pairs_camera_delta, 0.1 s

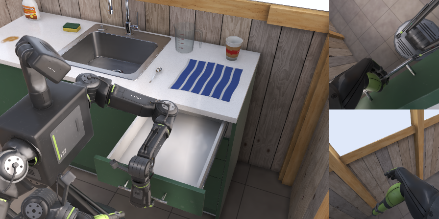R -86 301 794, 76 20 62, 45 51 -73, 96, tips 15 -12 123, 21 106 124, 4 106 125, -13 107 122, -28 104 102. L -80 324 1241, 24 21 95, 30 -95 13, 0, tips 15 -42 123, 22 -50 125, 4 -46 122, -12 -48 121, -28 -56 110. Camera 1832, 1 -78 -63

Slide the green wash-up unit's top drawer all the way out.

R: position x=+0 y=+0 z=+0 rotation rx=-0.1 ry=+0.0 rz=-0.1 | L: position x=-4 y=+4 z=-10 rotation rx=-0.7 ry=+0.1 rz=-0.5 thumb thumb_x=+6 thumb_y=-36 thumb_z=-21 index index_x=-3 index_y=+21 index_z=-11 middle middle_x=+1 middle_y=+5 middle_z=-3 ring ring_x=+1 ring_y=+4 ring_z=-2 little little_x=+1 little_y=+5 little_z=-2
